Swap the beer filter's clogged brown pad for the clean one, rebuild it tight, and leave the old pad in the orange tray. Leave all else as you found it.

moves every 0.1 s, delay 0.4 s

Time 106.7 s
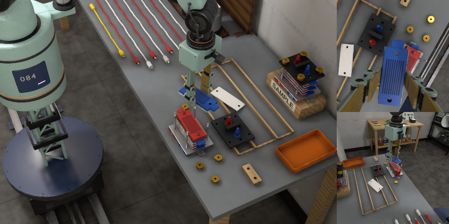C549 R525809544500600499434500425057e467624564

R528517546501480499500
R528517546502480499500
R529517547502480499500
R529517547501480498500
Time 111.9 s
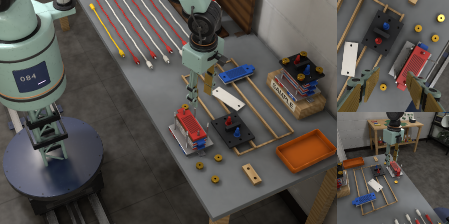C549 R525814543501600501429501429066e470627564

R498540498499506501500
R501533500
R500523501
R500511500
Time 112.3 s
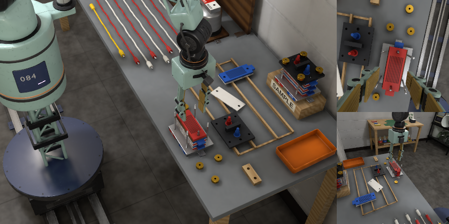C549 R518822532501600501411501454066e469630553

hold
hold
hold
R500500500500500500478
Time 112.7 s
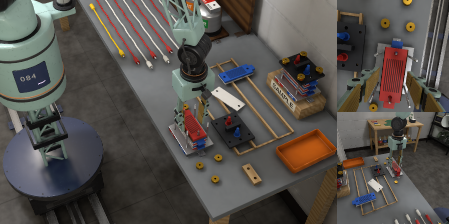C549 R518834532500600501410500457066e476640550

hold
hold
hold
hold
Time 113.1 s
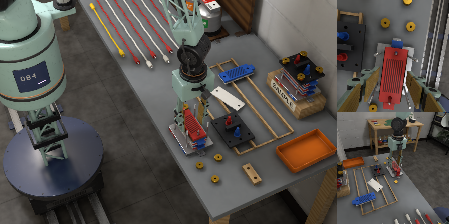C549 R518835532500600500410500456066e477641550

R500500500500500500492
R500496500
R500488500
R499474501500498500500
R500458501500495500500
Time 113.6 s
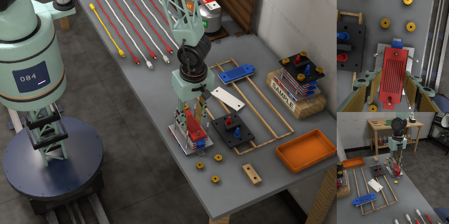C549 R518834532500600500410500457051e477641550

R500455505500490501500
R502464511500482501500
R505482523500477501500
R506498537500474501500
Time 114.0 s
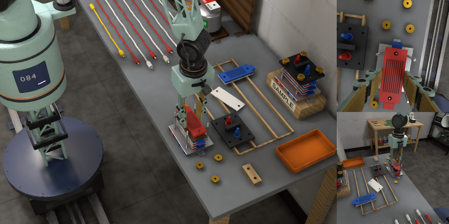C549 R518827532501600500411501455051e474637551

R507510548500473501500
R507515553500472500500
R507515554501472500500
R508515555502472500500
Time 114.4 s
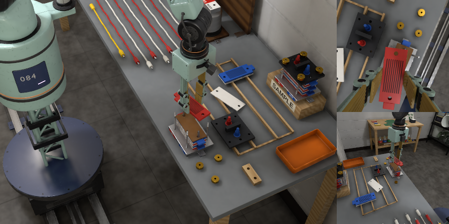C549 R519814539500600500426500432051e467626558

R508516555502471500500
R507516555502471500500
R507516554502472499500
R507517554502472500500
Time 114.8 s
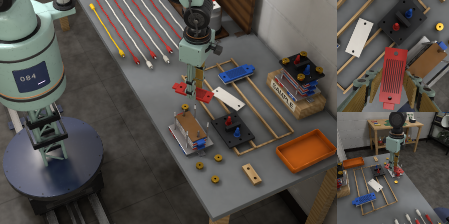C549 R522820561500600498460498408051e474628572

R506522547502471500500
R506531536501471500500
R504533522502476499500
R502528510502483499500
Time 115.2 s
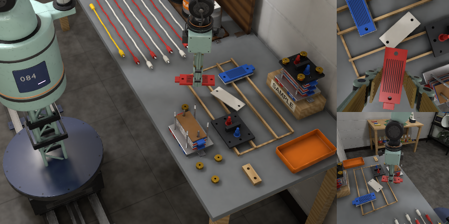C549 R526827584500600499501499400051e481633588

R500517502502490499500
hold
hold
hold
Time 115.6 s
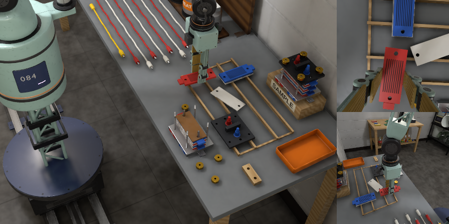C549 R528840598499600499539499408051e489642599

hold
R500506500
R500511500
R500514500
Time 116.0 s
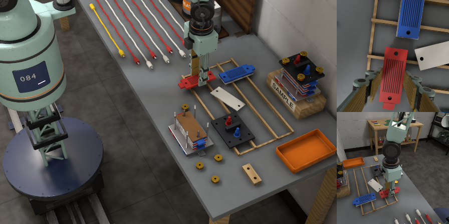C549 R528842598500600500544500410051e491646598

R500511499
R500507499
R500503500
hold
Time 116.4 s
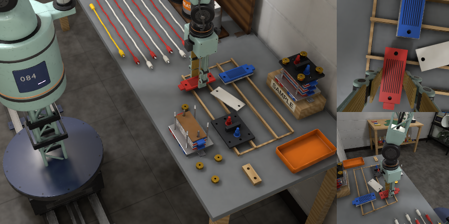C549 R528846598499600500544500410051e493648598

hold
R500500500500501500517
hold
hold
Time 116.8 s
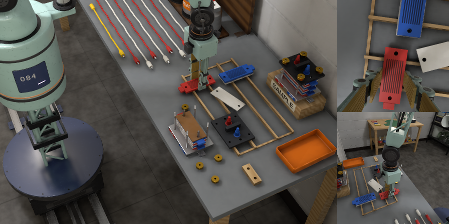C549 R528848597500600500544500410051e494650598

hold
hold
hold
R500496500
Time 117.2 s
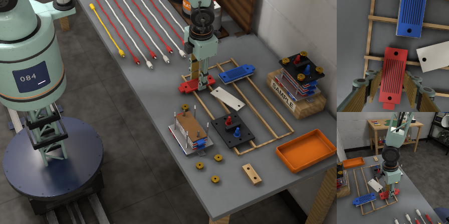C549 R528848598500600500543500410057e494650598

R500488500500501500500
R499476496500507500500
R498464489500518500500
R497459477500525500500
R496463465500526500500
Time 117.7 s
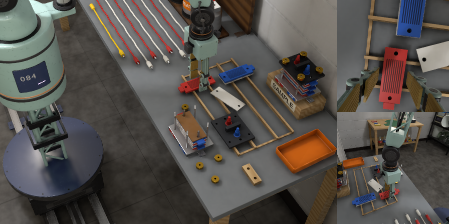C549 R528848597500600500543500410068e494650598

R494471456500525501500
R493476451500524501500
R493477450500524501500
R493478449499524501500
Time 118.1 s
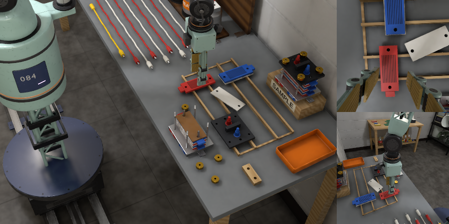C549 R527834593501600500522500402068e486639595

R493478449499525501500
R493479450499525501500
R493480450499525501500
R493482449499525501500
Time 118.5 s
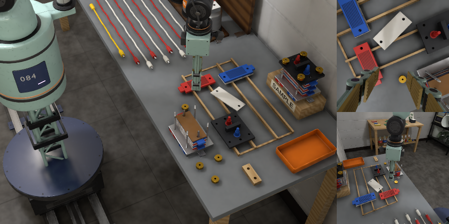C549 R524823573501600501486501401068e477630581

R494490452498527501500
R494502458498528501500
R496519469498528500500
R498535480499528500500
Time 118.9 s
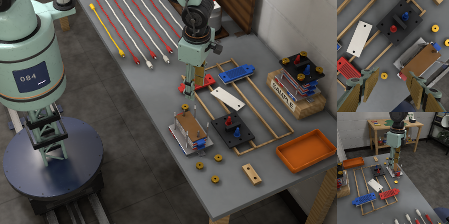C549 R521813552500600501451501413068e468624567

R499545490499522500500
R500547497
R499540500498502500500
R500529501
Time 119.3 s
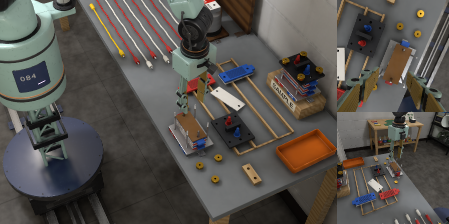C549 R518814534500600501420501439068e466626556

R500517501
R500507501
R500502501
hold
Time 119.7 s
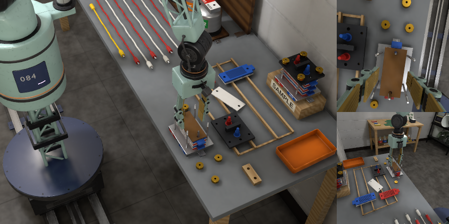C549 R518832531499600501410500457068e475639550

hold
R500500500500500500487
hold
hold
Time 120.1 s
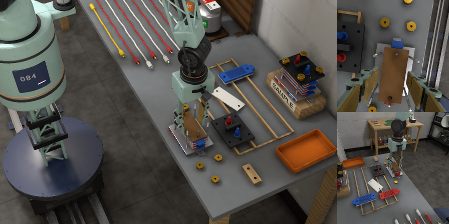C549 R518836532500600500410500456068e478642549

hold
hold
hold
R500496500
R500488500
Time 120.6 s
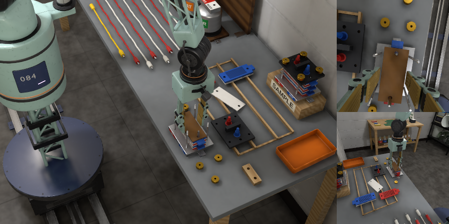C549 R518836532500600500410500456057e478642549

R500474500500499500500
R500460500500498500500
R503452500500493500500
R509452500500485500500
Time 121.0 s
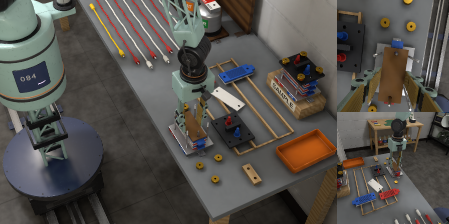C549 R518835532500600500410500456056e478642550

R521461498500478501500
R533474497500476501500
R545489496501477501500
R551503496501478501500
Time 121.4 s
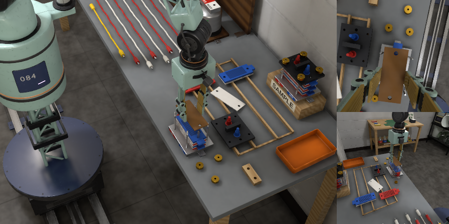C549 R519818532501600499414500450056e469631553

R555511496500479500500
R555515496500480499500
R555515496500480498500
R555515495500480498500
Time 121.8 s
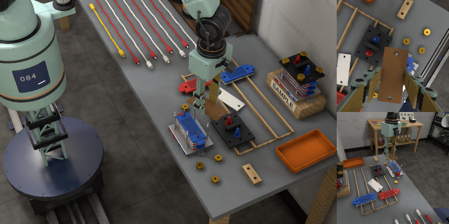C549 R533808530500600500435500424056e468627557

R555515496499481498500
R555515496499481497500
R555515496499480497500
R555516495500480497500
